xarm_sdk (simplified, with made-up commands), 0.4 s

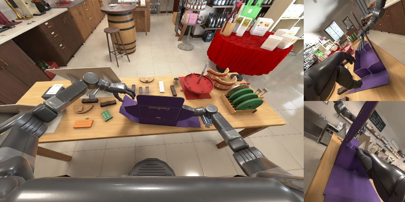R 432 -179 816, 5 57 -82, 23 79 57, 27, tips 50 105 74, 26 141 100, 4 153 102, -18 145 97, -40 123 85. L 476 154 967, 1 -37 -93, -8 93 -37, 63, tips 15 -9 124, 23 -85 125, 6 -88 125, -10 -40 66, -21 -39 59. Base. Head 0 52. Camera 66 1 1464, 62 0 -78, 0 -100 0
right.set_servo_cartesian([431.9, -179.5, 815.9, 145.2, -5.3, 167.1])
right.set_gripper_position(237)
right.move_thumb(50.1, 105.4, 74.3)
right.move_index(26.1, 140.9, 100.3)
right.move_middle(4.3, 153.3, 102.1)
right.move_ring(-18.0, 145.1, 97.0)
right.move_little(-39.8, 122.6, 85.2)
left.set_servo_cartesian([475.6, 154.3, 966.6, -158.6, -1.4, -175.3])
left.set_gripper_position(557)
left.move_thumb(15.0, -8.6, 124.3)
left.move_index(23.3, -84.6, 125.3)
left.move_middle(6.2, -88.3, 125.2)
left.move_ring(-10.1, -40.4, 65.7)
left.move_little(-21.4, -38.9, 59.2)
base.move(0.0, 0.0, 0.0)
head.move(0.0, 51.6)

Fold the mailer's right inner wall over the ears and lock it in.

right.set_servo_cartesian([431.3, -180.7, 811.4, 145.9, -6.5, 166.8])
right.set_gripper_position(241)
right.move_thumb(49.0, 105.1, 75.5)
right.move_index(26.3, 143.5, 96.8)
right.move_middle(4.4, 153.4, 101.9)
right.move_ring(-17.2, 144.7, 97.5)
right.move_little(-41.3, 118.2, 89.7)
left.set_servo_cartesian([496.0, 233.3, 939.7, -146.1, 0.0, -168.3])
left.set_gripper_position(429)
left.move_thumb(15.0, -16.3, 124.2)
left.move_index(23.3, -78.1, 125.3)
left.move_middle(6.2, -79.3, 125.2)
left.move_ring(-10.1, -40.3, 65.5)
left.move_little(-21.4, -38.9, 58.8)
